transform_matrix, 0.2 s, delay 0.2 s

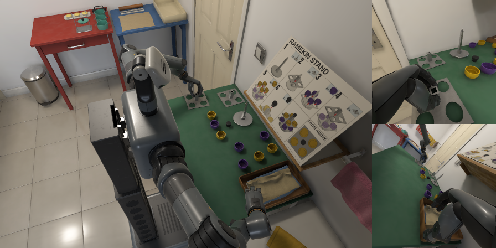R 377 -293 125, 21 18 -96, 39 89 25, 58, tips 17 10 124, 27 84 125, 6 84 124, -16 84 121. L 405 490 50, -2 -50 -87, -100 3 0, 17, tips 16 -33 122, 25 -66 124, 6 -67 124, -14 -63 121. Base. Camera 5 -607 1148, 18 62 -77, 95 -30 -1
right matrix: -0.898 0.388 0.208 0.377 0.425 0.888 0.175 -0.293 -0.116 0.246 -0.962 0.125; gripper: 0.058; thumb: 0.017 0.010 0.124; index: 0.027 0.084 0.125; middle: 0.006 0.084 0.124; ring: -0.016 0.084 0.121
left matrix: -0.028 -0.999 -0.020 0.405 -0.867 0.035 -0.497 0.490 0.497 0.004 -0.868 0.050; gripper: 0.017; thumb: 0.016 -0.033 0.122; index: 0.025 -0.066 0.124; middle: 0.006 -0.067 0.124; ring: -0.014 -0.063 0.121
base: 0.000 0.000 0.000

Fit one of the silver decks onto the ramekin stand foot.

left matrix: -0.029 -0.999 -0.021 0.407 -0.867 0.036 -0.497 0.489 0.497 0.004 -0.868 0.057; gripper: 0.002; thumb: 0.020 -0.052 0.115; index: 0.024 -0.051 0.120; middle: 0.006 -0.061 0.122; ring: -0.014 -0.062 0.121
